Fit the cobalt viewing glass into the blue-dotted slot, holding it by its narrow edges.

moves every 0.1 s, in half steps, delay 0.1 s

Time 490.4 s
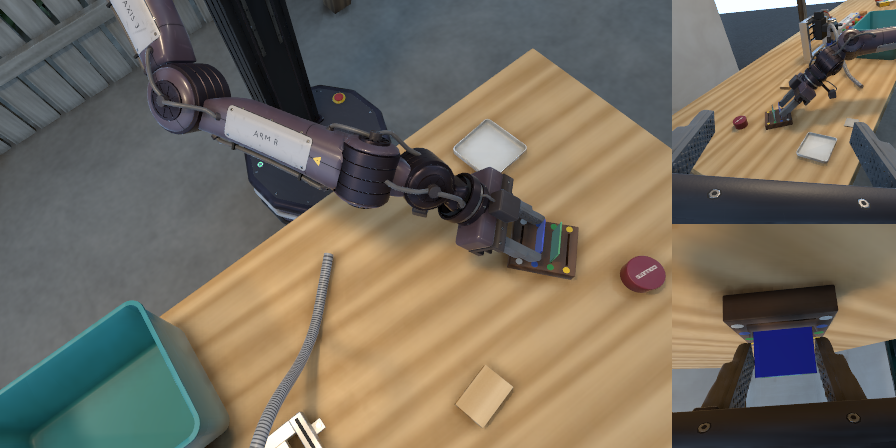C565 R553659309577561480526499597049e430616354 L574589415470521407410528535110e544595536

R498500501501500502523
hold
hold
hold
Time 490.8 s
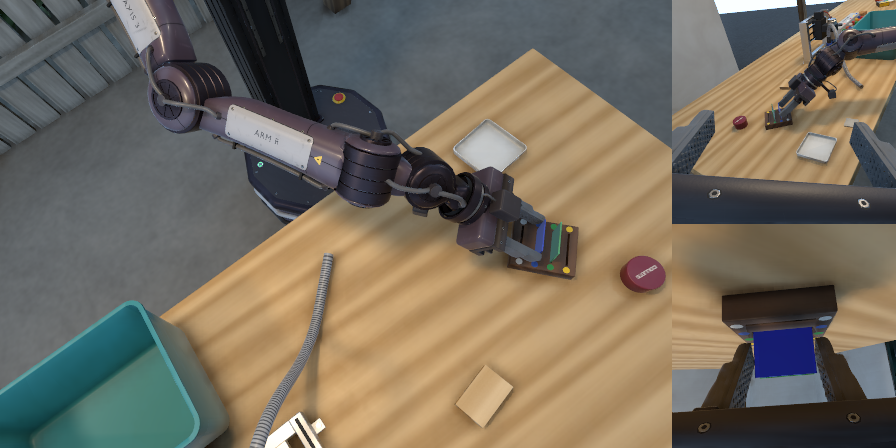C565 R553659309577561480526499597050e431616355 L574589415470521407410528535110e544595536

hold
hold
R494496500
R488488502
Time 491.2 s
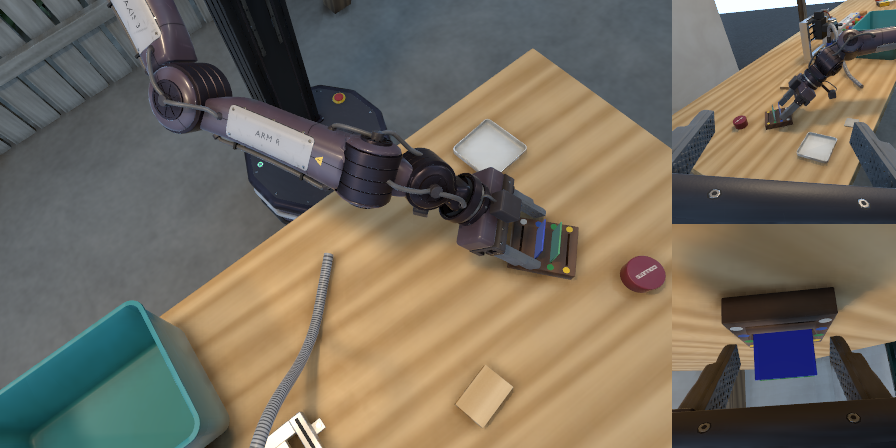C565 R554660309577561480526499597072e431616355 L574589414470521407410528535110e544595536

R481478505499500498538
R467462509
R453450512
R447436512
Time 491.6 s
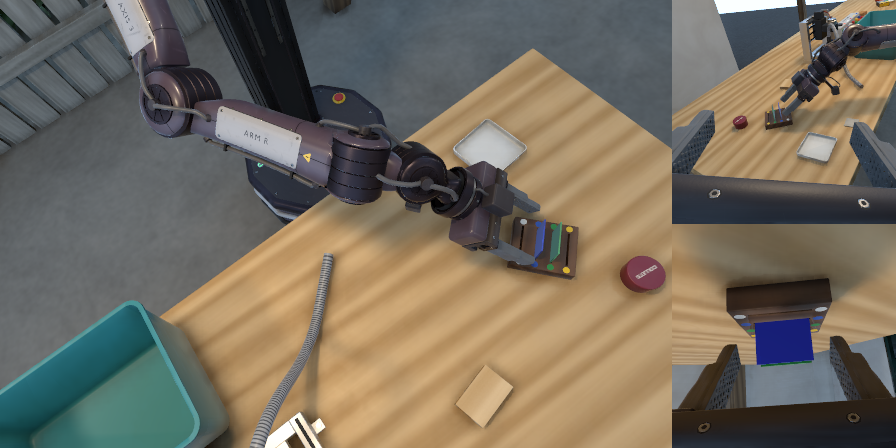C565 R550655310577561480526499597072e426617353 L574589414470521407410528535110e544595536

R444434515e452490482
R449442513
R459454510
R477474507
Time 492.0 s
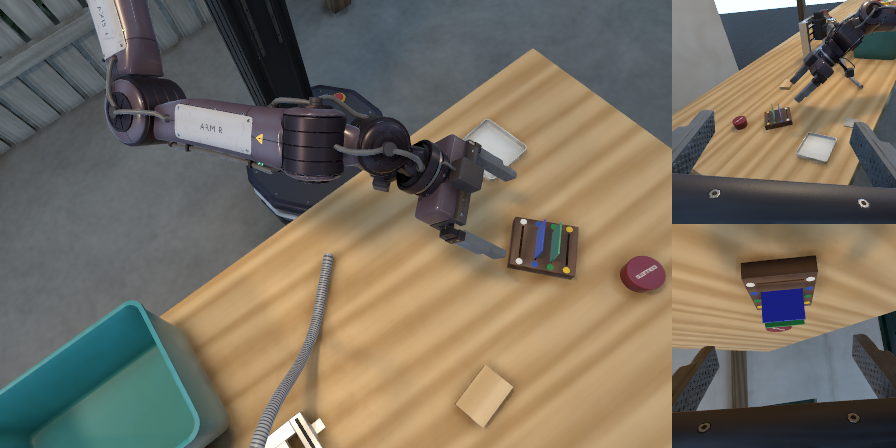C565 R538642313577560479526499597110e414616350 L574589415470521407410528535110e544595536

hold
hold
hold
hold
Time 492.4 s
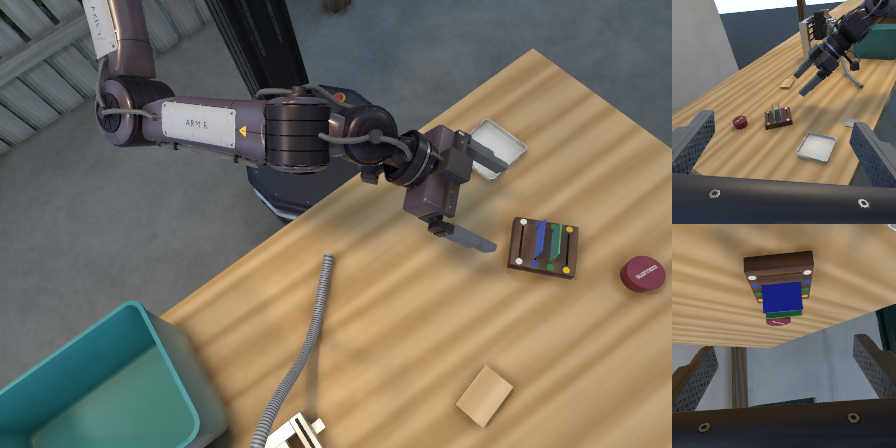C565 R536639313577561480526499597110e412615349 L574589415470521407410528535110e545595536

hold
hold
hold
R497498499
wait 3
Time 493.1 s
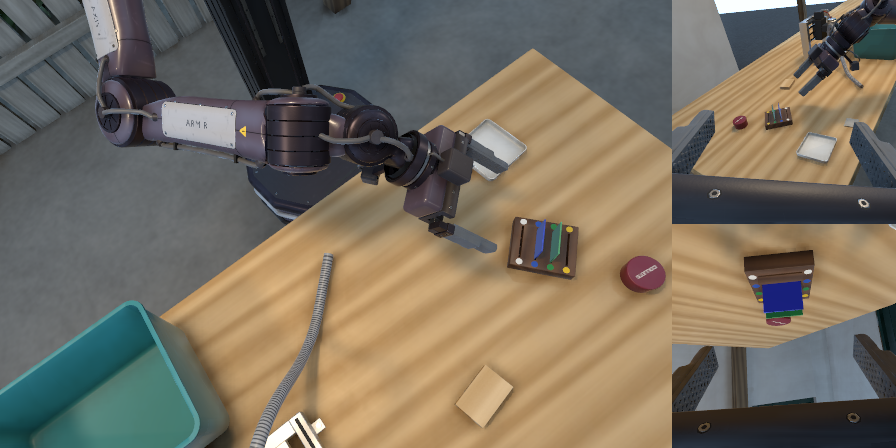C565 R536639313577561480526499597110e412615349 L574589415470521407410528535110e545595536

hold
hold
hold
hold
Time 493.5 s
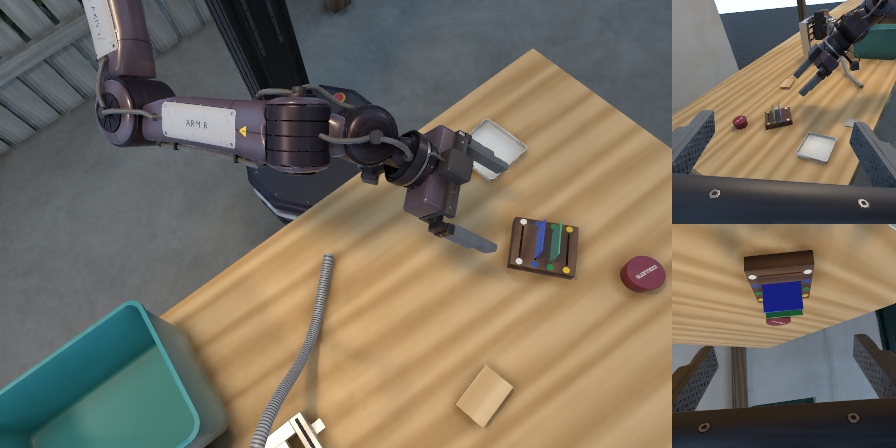C565 R536639313577561480526499597110e412615349 L574589415470521407410528535110e545595536

hold
hold
hold
hold
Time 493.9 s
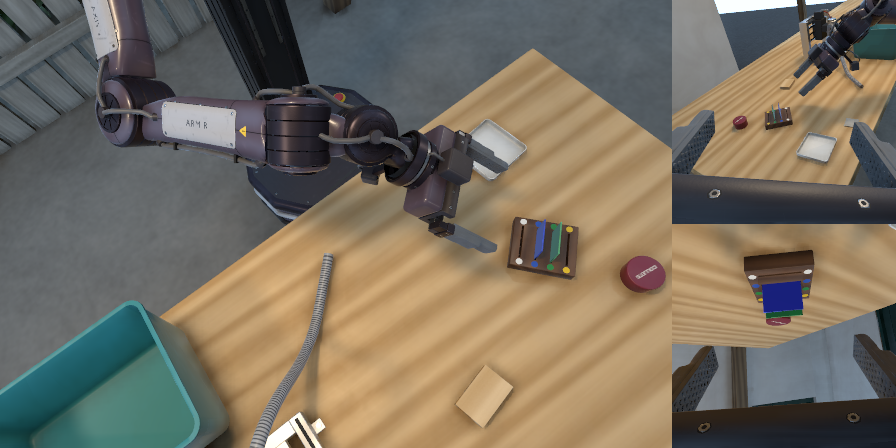C565 R536639313577561480526499597110e412615349 L574589415470521407410528535110e545595536

done
